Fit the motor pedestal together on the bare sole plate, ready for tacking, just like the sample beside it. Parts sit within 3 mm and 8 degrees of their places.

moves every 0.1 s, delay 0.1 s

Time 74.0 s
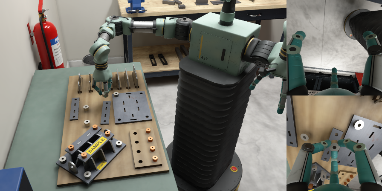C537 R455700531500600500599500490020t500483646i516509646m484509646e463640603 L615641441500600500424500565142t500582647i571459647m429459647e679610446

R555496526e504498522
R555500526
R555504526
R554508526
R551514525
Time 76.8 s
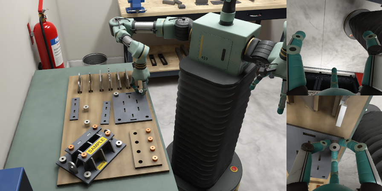C537 R496714551500600500599500490025t500480647i518511647m482511646e465648614 L615641441500600500424500565142t500582647i571459647m429459647e679610445

R487469494t500489500i508505500m491505500
R476466489m493504500
R463469483m496502500
R455475480e498484492 Le499501499
R449482477i501500500
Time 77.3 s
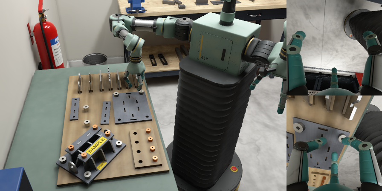C537 R486701546500600500599500490045t500469646i526516647m474515646e464641613 L615641441500600500424500565142t500582647i571459647m429459647e679610445

R446487476
R445492475
R446496475
R446500475
R446503475
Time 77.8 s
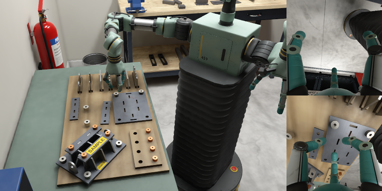C537 R461697534501600500599499490045t500469646i527515647m474515646e463638603 L614641441500600500424500565142t500582647i571459647m429459647e678610445

R445506475
R446509476
R448513476
R452517478
R463521483
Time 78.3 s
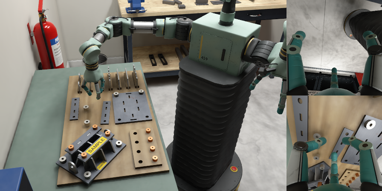C537 R435701522501600500599499490045t500469646i527515647m474515646e462640586 L614641441500600500424500565142t500582647i571459647m429459647e679610445

R475522489
R488516495
hold
hold
hold
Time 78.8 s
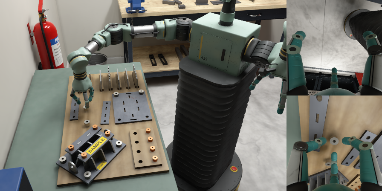C537 R426708518500600500599500490045t500469646i527515647m474515646e462643579 L614641441500600500424500565142t500582647i571459647m429459647e679610446

hold
R500507500t500504500i496498500m503498500
R500514500
R501517500500501500500t500504500i496497500m504498500
R501514501t500504500i496497500m504498500
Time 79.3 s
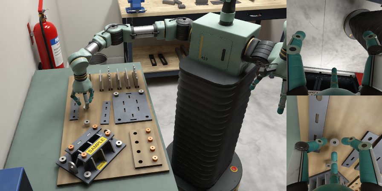C537 R426711518500600500599500490039t500473646i524514647m476514646e462645579 L615641441500600500424500565142t500582647i571459647m429459647e679610445

R501509501t500504500i496497500
R501505502t500504500i495498500m503498500
Rt500504500i495498500m503498500
Rt500504500i495498500m503498500
Rt500504500i495497500m504498500
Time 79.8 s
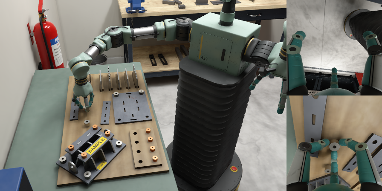C537 R426715518500600500599500489027t500479646i518510647m481511646e463647579 L615641441500600500424500565142t500582647i571459647m429459647e679610445

Rt500502500i500499499m504498500
Ri498498499m501499500
R501498501t500510496i486492493m512493494
R501494501t500517491i477487486m521488487
R501487501t500518491i477487486m522488487
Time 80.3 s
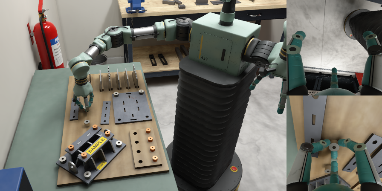C537 R426715518500600500599500489022t500481646i515509646m483510646e462647579 L614641441500600500424500565142t500582647i571459647m429459647e679610445

R503478499
R508471497
R518469492t500517491i478486485m523488486
R529472488t500520489i475484482m525486483
R541479482t500522487i472483479m528485480
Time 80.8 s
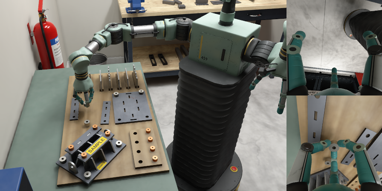C537 R430705516500600500599500489020t500482646i514509646m483509646e462641580 L614641441500600500424500565142t500582647i571459647m429459647e679610445

R548485478t500523487i471482478m529484479
R552493476
R552498476
R552504476
R550508477
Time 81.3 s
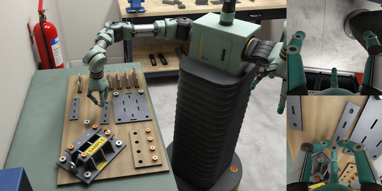C537 R450701507499600500599501489020t500482646i514509646m484509645e463640576 L615641441500600500424500565142t500582647i571459647m429459647e679610445

R545514480
R538518483
R525520490
R513518495
R504512499
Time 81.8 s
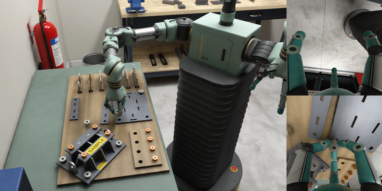C537 R470708497500600500599500489020t500482646i514509646m484509645e465646568 L615641440500600500424500565142t500582647i571459647m429459647e679610445

hold
hold
hold
R500500502
R500502503
R500503503
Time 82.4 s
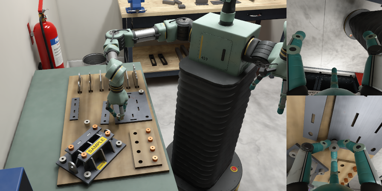C537 R470711497500600500599500489020t500482646i514509646m484509645e465647568 L615641441500600500424500565142t500582647i571459647m429459647e679610445

R501504502
R501504502
R501505501i472481478m529485479
R500505501
R500506501
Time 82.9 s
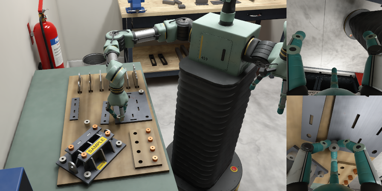C537 R470714497500600500599500489020t500482646i515509646m484509645e465649568 L615641441500600500424500565142t500582647i571459647m429459647e679610445

hold
hold
hold
R500499501t500512494i484490491m516492492
R500498501t500501500i499500500m501500500
R500497501t500499500i501501500m499501500
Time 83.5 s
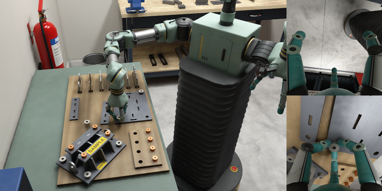C537 R470715497500600500599500489021t500482646i515509646m484510646e465649568 L615641441500600500424500565142t500582647i571459647m429459647e679610445

R500496502t500498500i502501500m498501500
R499489501t500497499i503501499m498501499
R497482501t500492500i508504500m493504500
R487475499t500491500i509505500m492505500
R476474497t500493501m494503501
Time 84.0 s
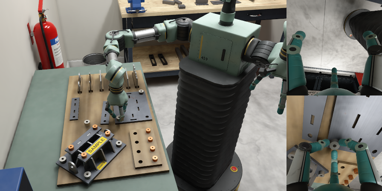C537 R469711497500600500599500489034t500475646i521512646m478513646e465646568 L615641441500600500424500565142t500582647i571459647m429459647e679610445

R463477494
R455483492
R449489491t500499500m499500500
R447495491
R448501491
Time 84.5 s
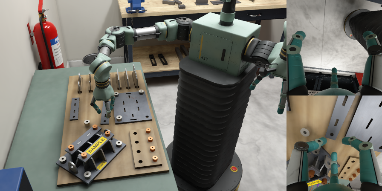C537 R450703493501600500599499489045t500470647i526515646m474515646e466641561 L615641441500600500424500565142t500582647i571459647m429459647e679610445

R453506492
R465512495
R478515498
R490511500
R497505501
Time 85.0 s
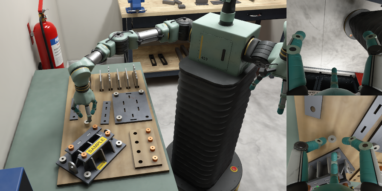C537 R433707490501600500599499489045t500469646i526515646m473515646e471644549 L615641440500600500424500565142t500582647i571459647m429459647e679610446

hold
hold
hold
hold
hold
hold
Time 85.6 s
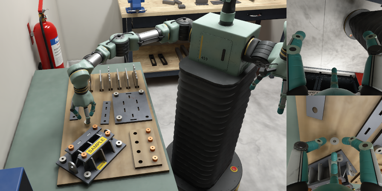C537 R432708490500600500599500489045t500469646i526515646m473515646e471644549 L615641441500600500424500565142t500582647i571459647m429459647e679610446

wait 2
R502506503t500505500i496498500m504498500
R502513503500499500500
R502517503t500505500i496498500m504498500
R501514502t500505500i496498500m504498500
R501509502t500505500i496498500m504498500
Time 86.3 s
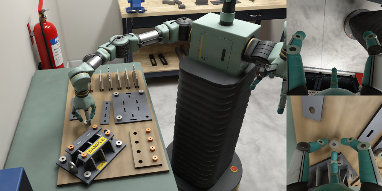C537 R433713490500600500599500490035t500476646i522513646m478513646e472647549 L615641441500600500424500565142t500582647i571459647m429459647e679610446

R501505502t500505500i496497500m504498500
Rt500505500i496497500m504498500
Rt500505500i496497500m504498500
Rt500505500i496498500m504498500
Rt500504498i495497498m505497498
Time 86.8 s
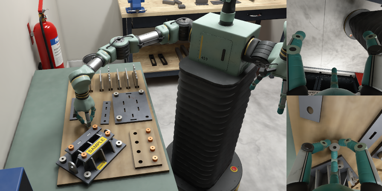C537 R432715490500600500599500490023t500482647i517510647m482511647e472648549 L615641441500600500424500565142t500582647i571459647m429459647e679610446

Rt500513493i483490490m517490490
Rt500521487i473484481m527484481
R501493501t500524486i470483478m529483479
R502485502
R506472502t500522487i471483479
R512464504
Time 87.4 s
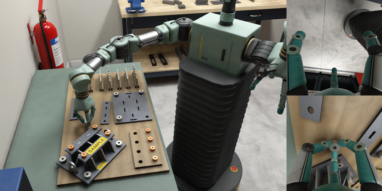C537 R433712490500600500599500490020t500484645i516509646m484510646e471645550 L615641440500600500424500565142t500582647i571459647m429459647e679610446

R527461506
R541465509
R553473511
R559481512
R563488512
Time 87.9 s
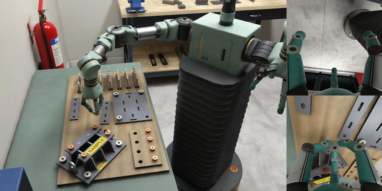C537 R449697493499600500599501490020t500484645i516509646m484510646e466637563 L615641441500600500424500565142t500582647i571459647m429459647e679610446

R564494512
R564499512
R564504512
R564509512
R563513511
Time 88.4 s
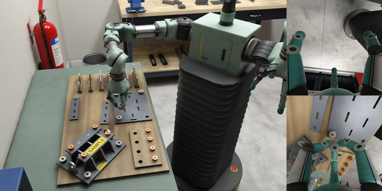C537 R478697498499600500599501490020t500484645i516509646m484510646e465639568 L615641441500600500424500565142t500582647i571459647m429459647e679610445

R560519511
R555525510
R541528508
R526527505
R512518504
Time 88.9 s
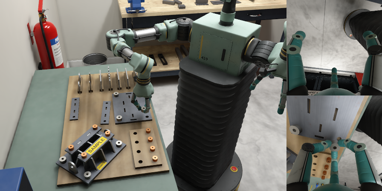C537 R502707502500600500599500490020t500484645i516509646m484510646e466648562 L615641440500600500424500565142t500582647i571459647m429459647e679610445

R504508502
hold
R500499501
hold
hold
R499500501
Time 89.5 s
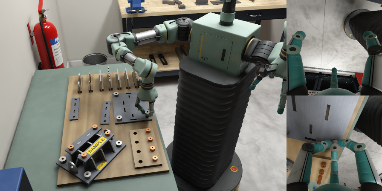C537 R504711503500600500599500490020t500484645i516509646m484510646e466650562 L615641440500600500424500565142t500582647i571459647m429459647e679610445

R498502501
R498503501
R499503501
R500503501
R500505501
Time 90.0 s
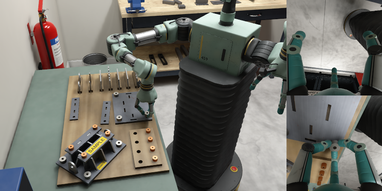C537 R503712502500600500599500490020t500484645i516509646m484510646e466651562 L615641440500600500424500565142t500582647i571459647m429459647e679610445

R500505501
R500505502
R500503502
hold
hold
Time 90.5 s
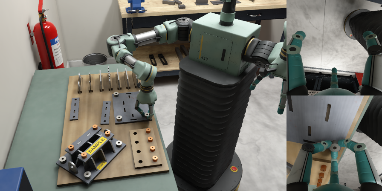C537 R503715502500600500599500490020t500484645i516509646m484510646e467652562 L615641441500600500424500565142t500582647i571459647m429459647e679610445

Rt500512494i484490491m516491491
R500498501t500501500i499500500m501500500
Rt500499500i501501500m499501500
R500496501t500498500i502501500m498501500
R500488502t500497499i502501499m497501499
R499479504t500496500i503501500m497501500
R492473511t500497500
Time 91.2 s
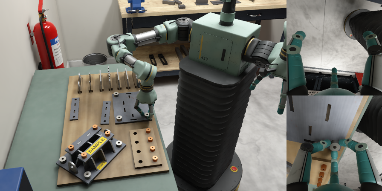C537 R503712502500600500599500490027t500480646i519511646m481511646e466650563 L615641440500600500424500565142t500582647i571459647m429459647e679610445

R483471520500499501500t500497500i502501500
R471472531500498501500t500497500i502501500
R463475540500497501500t500497501
R458480545500496501500
R457484546500496501500
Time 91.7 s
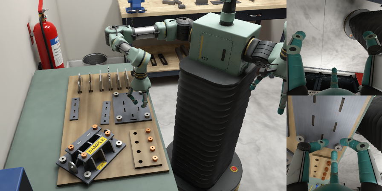C537 R494701512499600500600501492033t500476646i521512646m479512646e463643575 L615641440500600500424500565142t500582647i571459647m429459647e679610445

R457487546500496501500
R457489546500496501500m499501501
R457491547501496502500
R457492547501496502500
R457493547500495502500
